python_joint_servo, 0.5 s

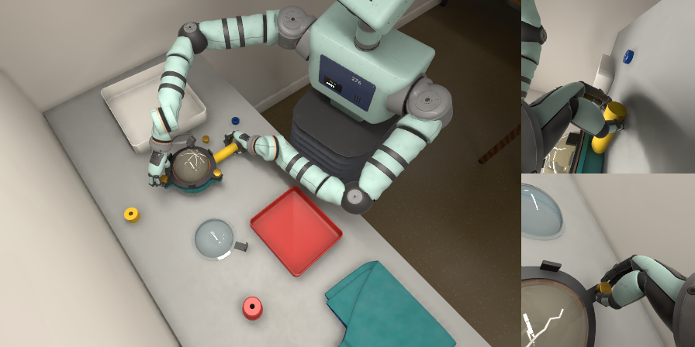R joints 81 63 -73 82 88 -56 44, 655 -255 88, -1 0 -100, 97 25 -1, 18, tips 12 24 104, 18 54 106, 3 56 105. L joints 72 16 -77 95 43 -34 12, 405 -215 21, 36 -38 -85, 17 92 -34, 25, tips 15 -19 104, 20 -56 105, 6 -57 105. Torso joints 196. Base. Camera 810 274 979, -36 -32 -88, -67 74 1
right.servo_j([1.421, 1.107, -1.273, 1.436, 1.537, -0.982, 0.775])
right.gripper.move(0.018)
right.move_thumb(0.012, 0.024, 0.104)
right.move_index(0.018, 0.054, 0.106)
right.move_middle(0.003, 0.056, 0.105)
left.servo_j([1.252, 0.277, -1.340, 1.653, 0.751, -0.589, 0.215])
left.gripper.move(0.025)
left.move_thumb(0.015, -0.019, 0.104)
left.move_index(0.020, -0.056, 0.105)
left.move_middle(0.006, -0.057, 0.105)
torso.move(0.196)
base.move(0.000, 0.000, 0.000)

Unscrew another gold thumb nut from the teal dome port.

right.servo_j([1.352, 0.901, -0.978, 0.899, 2.338, -1.420, -0.648])
right.gripper.move(0.004)
right.move_thumb(0.013, 0.040, 0.099)
right.move_index(0.017, 0.043, 0.102)
right.move_middle(0.003, 0.050, 0.103)
left.servo_j([1.254, 0.278, -1.341, 1.652, 0.753, -0.583, 0.212])
left.gripper.move(0.010)
left.move_thumb(0.022, -0.072, 0.066)
left.move_index(0.015, -0.020, 0.083)
left.move_middle(0.004, -0.035, 0.094)
